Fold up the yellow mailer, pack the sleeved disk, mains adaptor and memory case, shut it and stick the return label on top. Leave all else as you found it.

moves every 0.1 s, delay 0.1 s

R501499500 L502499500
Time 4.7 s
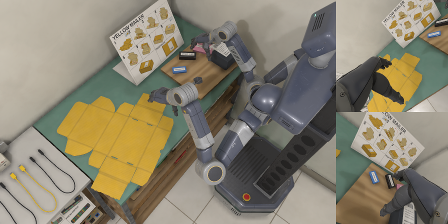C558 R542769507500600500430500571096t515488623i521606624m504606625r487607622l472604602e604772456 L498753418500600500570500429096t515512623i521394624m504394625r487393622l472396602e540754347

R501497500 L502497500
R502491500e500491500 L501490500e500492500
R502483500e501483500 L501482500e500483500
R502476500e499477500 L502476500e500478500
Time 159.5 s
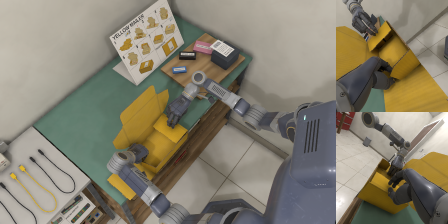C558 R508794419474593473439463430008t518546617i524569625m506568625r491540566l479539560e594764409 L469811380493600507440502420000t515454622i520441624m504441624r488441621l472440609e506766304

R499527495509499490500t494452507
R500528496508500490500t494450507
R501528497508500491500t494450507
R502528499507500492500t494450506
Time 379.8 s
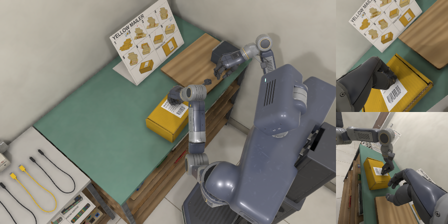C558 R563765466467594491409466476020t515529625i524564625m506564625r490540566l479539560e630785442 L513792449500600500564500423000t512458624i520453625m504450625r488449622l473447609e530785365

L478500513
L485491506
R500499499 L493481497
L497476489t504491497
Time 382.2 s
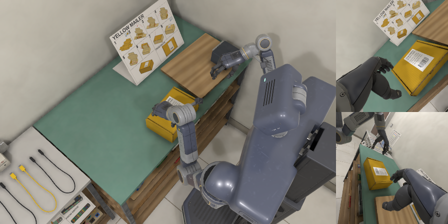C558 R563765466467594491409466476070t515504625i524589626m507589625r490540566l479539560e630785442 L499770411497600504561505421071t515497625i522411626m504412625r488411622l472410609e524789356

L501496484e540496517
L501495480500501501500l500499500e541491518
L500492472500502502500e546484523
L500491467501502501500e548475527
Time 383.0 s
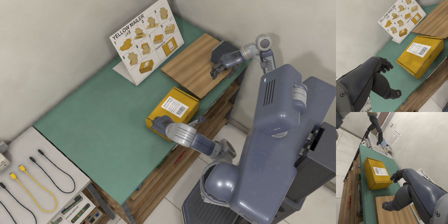C558 R563765466467594491409466476070t515504625i524589626m507589625r490540566l479539560e630785442 L499764390496600507556508417070t514495624i521410625m504410625r488410622l472408608e558774375

L500496485500501501500e507477514
hold
hold
hold
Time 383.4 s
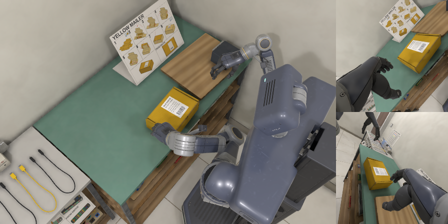C558 R563765466467594491409466476070t515504625i524589626m507589625r490540566l479539560e630785442 L499762383495600508554509416070t515495624i521410625m504410625r488410622l472408608e563762382

L500499498
hold
hold
hold
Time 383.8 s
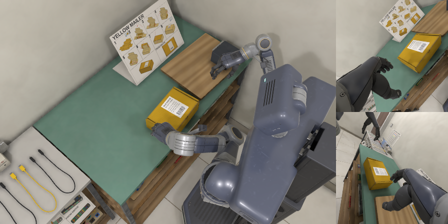C558 R563765466467594491409466476070t515504625i524589626m507589625r490540566l479539560e630785442 L499762383495600507554509416070t515495624i521410625m504410625r488410622l472408608e563762382

hold
hold
hold
hold
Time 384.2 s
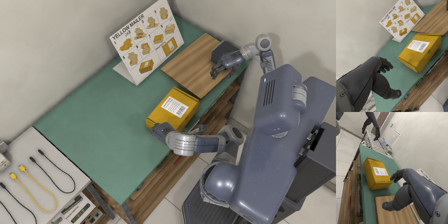C558 R563765466467594491409466476070t515504625i524589626m507589625r490540566l479539560e630785442 L499762383495600507554509416070t515495624i521410625m504410625r488410622l472408608e563762382

done
